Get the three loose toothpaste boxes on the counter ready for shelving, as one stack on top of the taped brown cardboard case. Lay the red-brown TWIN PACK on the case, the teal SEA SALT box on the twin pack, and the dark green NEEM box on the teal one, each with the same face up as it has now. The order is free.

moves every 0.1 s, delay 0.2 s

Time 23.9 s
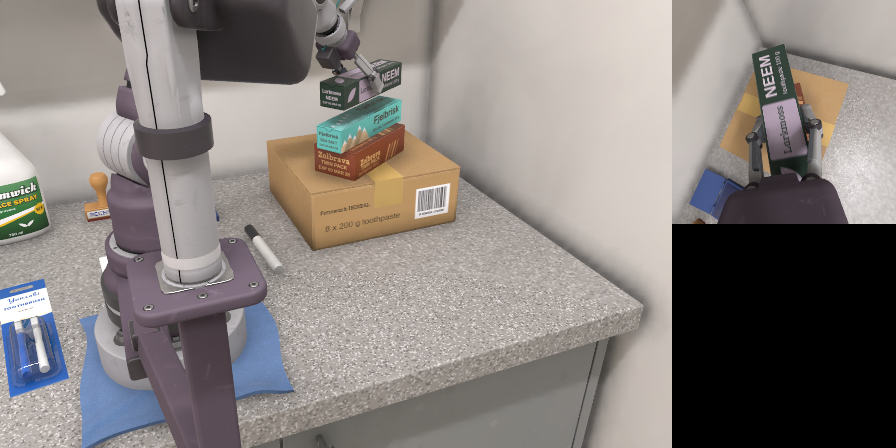C528 R506560475538574555583500444041e463511410

hold
hold
R500505500
R499511500
R499515500
R499514500501499500500
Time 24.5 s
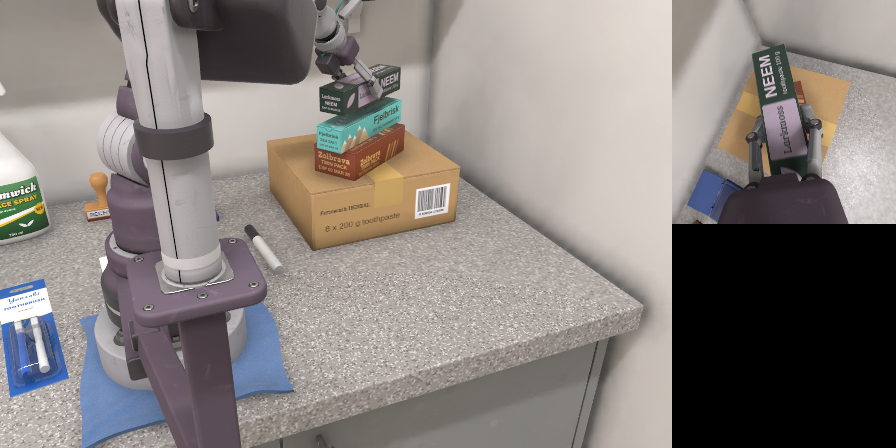C528 R506561475538574555583500444041e464511411

R499510500
hold
R500501500500500500500
hold
hold
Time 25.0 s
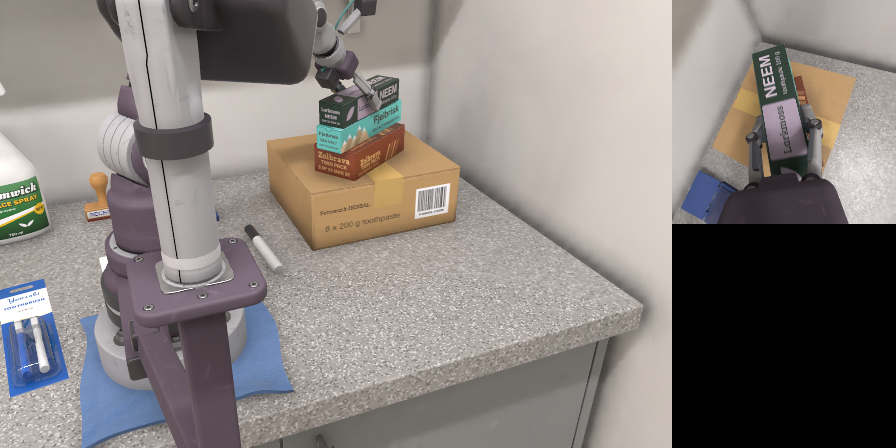C528 R506566475537574556583500444041e464512412

hold
R500500500500500500540
R500500500500500500540
R500500500500500500540
R500500500500500500540
R500500500500500500539
hold
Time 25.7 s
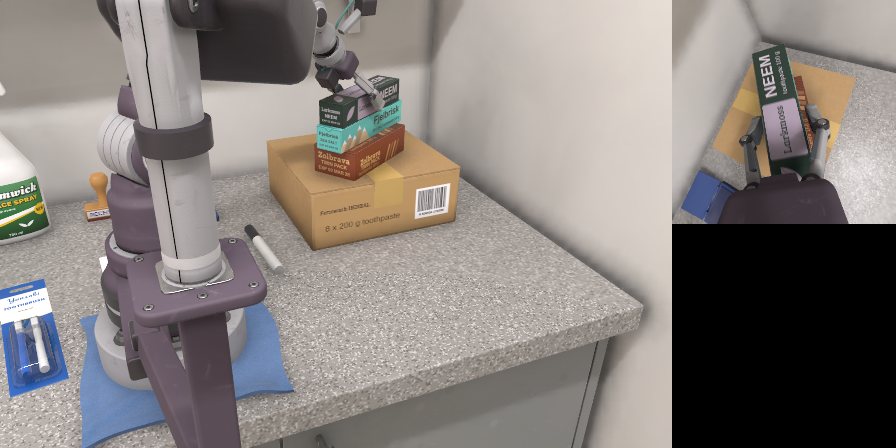C528 R506566475537574556583500444057e464512412

hold
R500498499
R497489495
R493479490
R486470480
